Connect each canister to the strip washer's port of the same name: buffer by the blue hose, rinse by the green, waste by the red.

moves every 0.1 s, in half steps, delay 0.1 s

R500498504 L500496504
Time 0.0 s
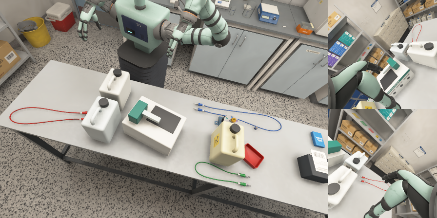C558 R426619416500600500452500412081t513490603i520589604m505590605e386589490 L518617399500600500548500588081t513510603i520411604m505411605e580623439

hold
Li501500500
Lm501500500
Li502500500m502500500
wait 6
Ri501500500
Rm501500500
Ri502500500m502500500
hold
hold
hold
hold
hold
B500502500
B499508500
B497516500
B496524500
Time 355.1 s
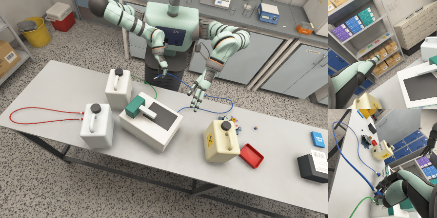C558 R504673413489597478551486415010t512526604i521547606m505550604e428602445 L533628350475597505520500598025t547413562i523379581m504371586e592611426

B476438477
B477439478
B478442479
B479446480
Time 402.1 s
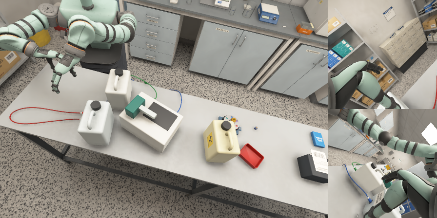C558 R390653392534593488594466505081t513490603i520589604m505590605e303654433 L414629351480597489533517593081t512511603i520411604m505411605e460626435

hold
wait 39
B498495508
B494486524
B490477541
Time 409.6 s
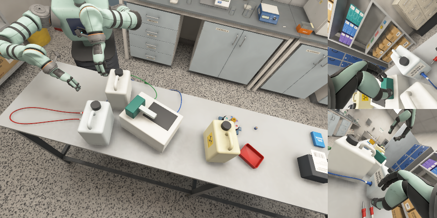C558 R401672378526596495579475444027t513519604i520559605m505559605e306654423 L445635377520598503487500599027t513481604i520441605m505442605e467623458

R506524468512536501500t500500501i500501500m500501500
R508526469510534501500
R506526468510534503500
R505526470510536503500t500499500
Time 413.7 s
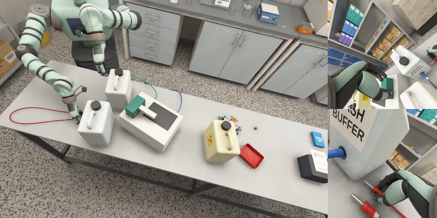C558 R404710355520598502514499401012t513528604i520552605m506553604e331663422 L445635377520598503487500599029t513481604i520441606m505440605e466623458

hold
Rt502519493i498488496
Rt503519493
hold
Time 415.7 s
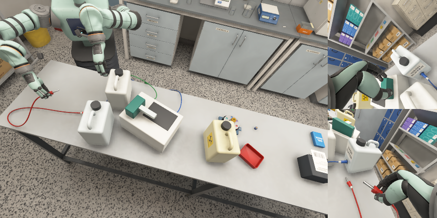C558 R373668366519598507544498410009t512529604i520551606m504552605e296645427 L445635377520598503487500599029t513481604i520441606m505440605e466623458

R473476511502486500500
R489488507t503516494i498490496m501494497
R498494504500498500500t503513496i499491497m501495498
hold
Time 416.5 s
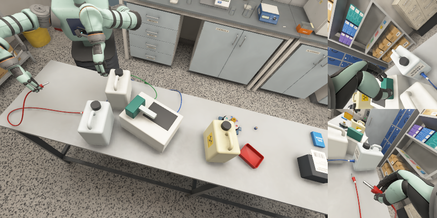C558 R365663369518598510555498416010t513529605i521551605m506552605e291644430 L445635377520598503487500599029t513481604i520441606m505440605e466623458

L449516492
L429522488
L415526486500498500500
L407528485
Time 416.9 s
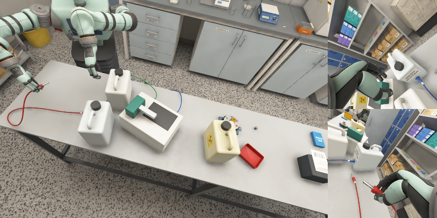C558 R366663369518598510555499416010t513529605i521551605m506552605e291644430 L434639375520598503487500599029t513481604i520441606m505440605e460624455

L409530486
L419538487
L433548488
L453564491
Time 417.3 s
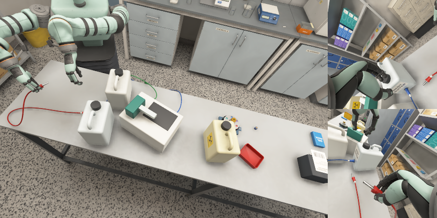C558 R365663369518598510555498416010t513529605i521551605m506552605e291644430 L414647371521598503486500599029t513481604i520441606m505440605e443627451

L471580493
L485590492e499544488
L493594493500500500500e501544490
L493596495
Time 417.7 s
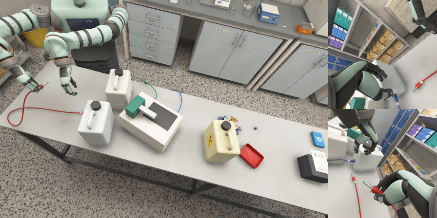C558 R365663369518598510555498416010t513529605i521551605m506552605e291643430 L406665368521598503486500599029t513481604i520441606m505440605e440635448

L493594495
L496590496
L498584498
L498572502
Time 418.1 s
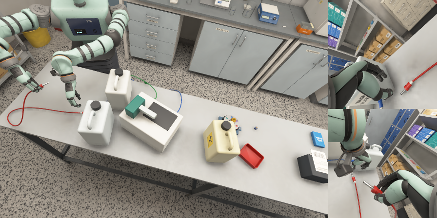C558 R365663369518598510555498416010t513529605i521551605m506552605e291643430 L404686366521598503486500599029t513481604i520441606m505440605e440646446

L502556502
L502536504
L502518504
hold
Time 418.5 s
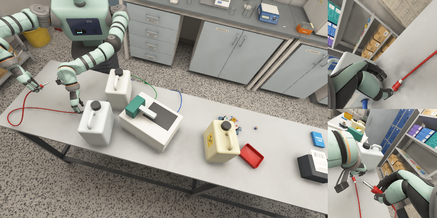C558 R365663369518598510555498416010t513529605i521551605m506552605e291643430 L404700365521598503486500599029t513481604i520441606m505440605e439654446

L502498504
Rt503514496i497491497
hold
hold
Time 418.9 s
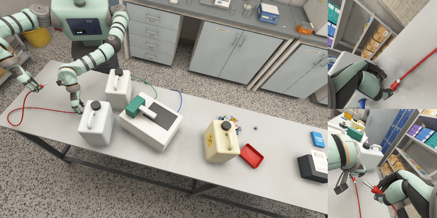C558 R365663369518598510555498416010t513529605i521551605m506552605e291643430 L404701365521598503486500599029t513481604i520441606m505440605e439654446

hold
L504494504
hold
hold
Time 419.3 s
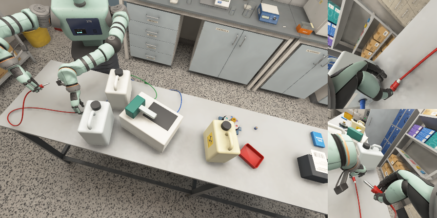C558 R365663369518598510555498416010t513529605i519551606m506552605e291643430 L404701365521598503486500599029t513481604i520441606m505440605e439654446

L502510504500502500500
L502522504500504500500
L500526504498504500500
L500526504
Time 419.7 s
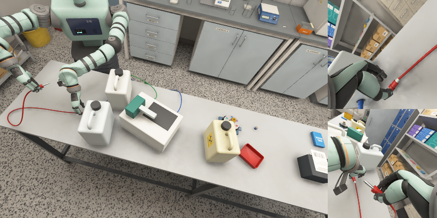C558 R365663369518598510555498416010t513529605i519551606m506552605e291643430 L404704365521598503487500599029t513481604i520441606m505440605e440656446

L502522504500502500500
L502518504
L504514504
L504508502
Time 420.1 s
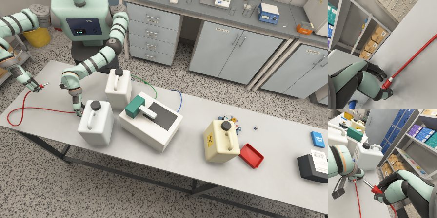C558 R365663369518598510555498416010t513529605i519551606m506552605e291643430 L404709365521598503489500599029t513481604i520441606m505440605e440659446

L502506504
Li500499500
Lt500495500i500505500m500504500
Rt501514495i499491497 Li500505500
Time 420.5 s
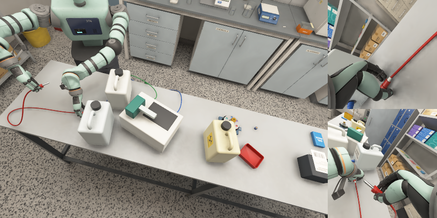C558 R365663369518598510555498416010t513529605i519551606m506552605e291643430 L404710365521598502489501599029t513481604i520441605m505440605e439659446

Lt500495500m500504500
Lt500496500i500505500m500505500
Lt500496500i500506500
Lt500496500m500505500
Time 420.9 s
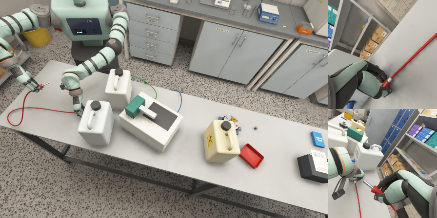C558 R365663369518598510555498416010t513529605i520551606m506552605e291644430 L404710365521598501489501599020t513476604i520442606m505445605e439659446

Lt500496500i500507499m500505500
Lt500496500i500509499m500505500
Lt500501500m500499500
Li500508499
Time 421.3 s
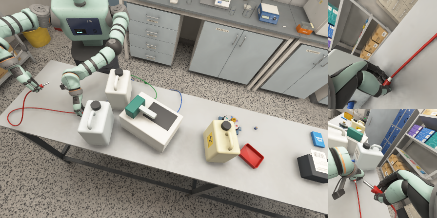C558 R365663369518598510555498416010t513529605i520551606m506552605e291644430 L404710365521598501488501599014t513473605i520444606m505449606e439659446

Li500508499
Li500508499
Li500509499
Li499509499
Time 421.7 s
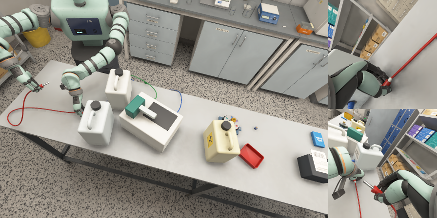C558 R365663369518598510555498416010t513529605i520551606m506552605e291643430 L404710365521598501488501599014t513475605i521449607m505447605e439659446

L501508506t500494499i499506498m500503499
Lt501486496i498508496m500506498
Lt502480493i497511495m500509496
Lt502481493i497512495
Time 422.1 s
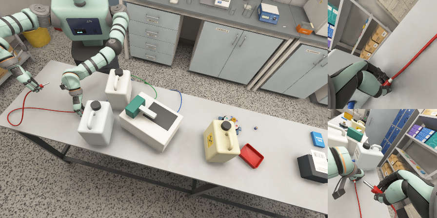C558 R365663369518598510555498416010t513529605i520551606m506552605e291644430 L404710365521598501488501599011t513473605i521450607m505449605e439659446

Li497513495m499508496
hold
hold
R501496506495494506500 L504494504500500500500t503482493
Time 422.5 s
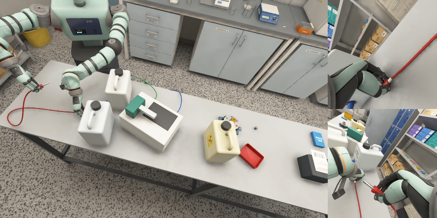C558 R365663369518598510555498416010t513529605i520551606m506552605e291643430 L404710365521598501489501599010t512472604i520450606m505449604e439659446

R501494510490486513500 L502480504e498486500
R502492514488480517500 L502466504t503484495i498511496m500506498
R502492520486476518500 L501460506t502487496i498510496m500505498
R499492522484472520500 L499450510i498510497
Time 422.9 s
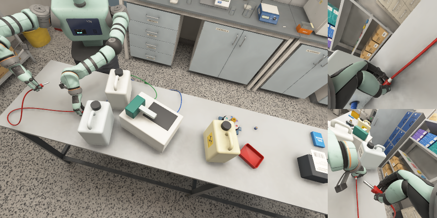C558 R365662370510599506562498422010t513529605i520551606m506552605e292643430 L404707365521598501488501599010t512472604i520451606m505450604e440657445

R498492520484472520500 L498440514
R500494516484474520500 L496430518
R500494514486474520500 L496424520
R500494516486472520500 L496418522
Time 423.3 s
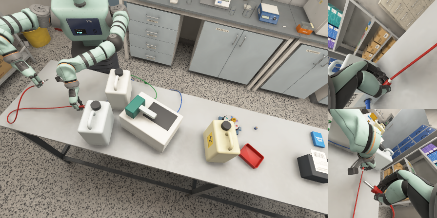C558 R364661373495600493577500437010t513529605i520551606m506552605e292642430 L403694367521598501488501599010t512473604i520451606m505449605e442650446

R498496516486472520500 L495416524
R496496514486472520500 L497420526500502500500
R498494514486472520500 L503422527e511456511
R498494514485474522500 L514430532502504500500
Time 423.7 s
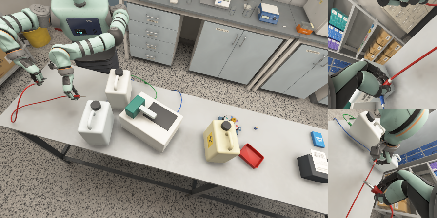C558 R363661375482596480589507455010t513529605i520551606m506552605e292641430 L402677371521598501489501599010t512473604i520451606m505449605e444641447

R498494514487474523500 L528436539504508500500
R499494512488472521500 L541446545504512500500t502484495i498511496m499506498
R499494512488472521500 L551454548504514498500t503483494
R497494512487472523500t501513496 L557458551506516499500t503481493i498512495m500507497
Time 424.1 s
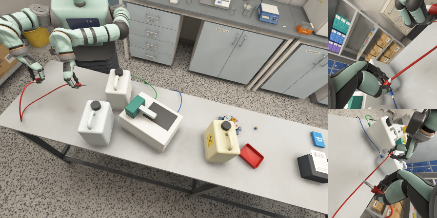C558 R362660377472589465594519473010t513529605i520551606m506552605e292641430 L407663379521598501495500600010t512473604i520451606m505450605e453632450

R497494512487472523500 L557458551506516501500
R497494512488474521500 L559458551506516501500
R495494511488474521500 L558458553506516499500m499507497
R495492511489472523500 L556458553506514499500
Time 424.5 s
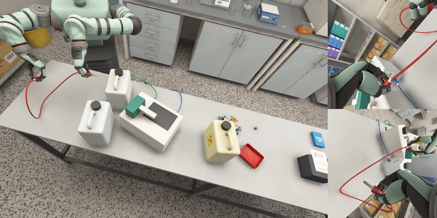C558 R361659379467580450594533491010t512529605i520551605m506552605e292640430 L419654390521598502508497600009t512473604i521451606m506450605e469629457

R497492512489472523500 L555460551506514501500
R497494512489472523500 L549466544506514501500
R495494511489472523500 L540470535506512501500
R495494511491472523500 L527478525504508500500
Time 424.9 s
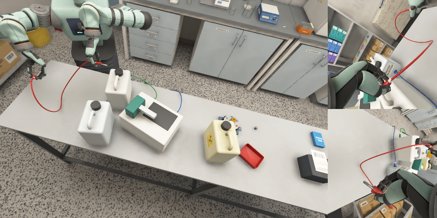C558 R360658380467569436587549507010t512529605i520551605m506552605e292640430 L431646400522598503519493598009t512472604i521451606m505450605e481626465

R495494509492472521500 L514486516t503484494i498510496m500506497
R495494509492472521500 L507492507t503486496i498509497m500505499
R495494511491472523500 L502496504
R495494511491472523500 Lm500505498
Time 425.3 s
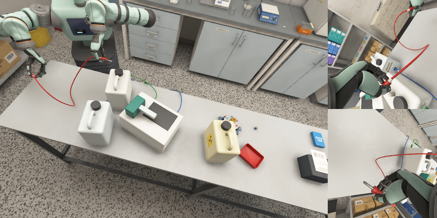C558 R359657382471559424574564521010t512529605i520551605m506552605e292639431 L435643404522598503522492597010t513473604i521451606m505450605e484625469

R495494511491472523500 Lt502486495
R495494511491474523500
R495494511491472523500
R495494509493472523500
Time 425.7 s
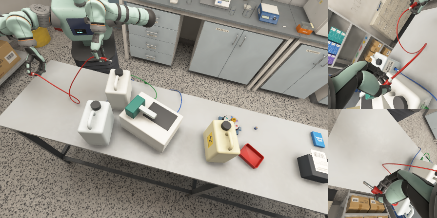C558 R358656383479549415556577531010t512529605i520551605m506552605e291639431 L435643404522597504522491597010t513473605i521451606m506450605e484625469

R497496512493472523500
R497496512493472523500
R497496512495472524500
R497494512495472524500
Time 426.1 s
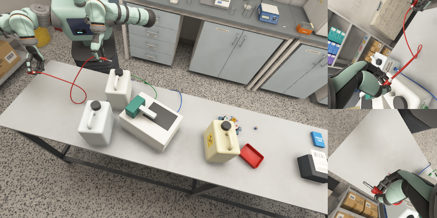C558 R357655385491541409533587536010t512529605i520551605m506552605e290639432 L435643404522597504522491597010t513473604i521451606m506450605e484625469

R496494514495472524500
R496496514495472524500
R494498513496474522500
R495498511496476522500
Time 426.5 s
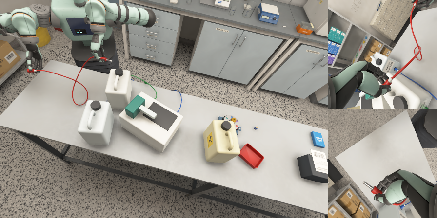C558 R357655387504537407508592538010t512529605i520551605m506552605e289638432 L435643404522597504522491597010t513473604i521451606m506450605e484625469

R497496510498478520500
R499496510498484514500
R499496508499490508500
R500496504500494504500
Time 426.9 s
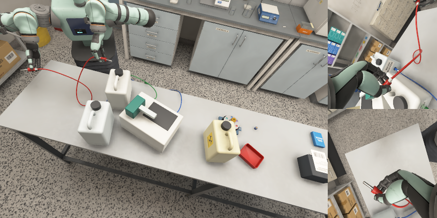C558 R356655389514537408489593535010t512529605i520551605m506552605e288638433 L435643404522597504522491597010t513473604i521451606m506450605e484625469

hold
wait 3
L500498502
L498498502
hold
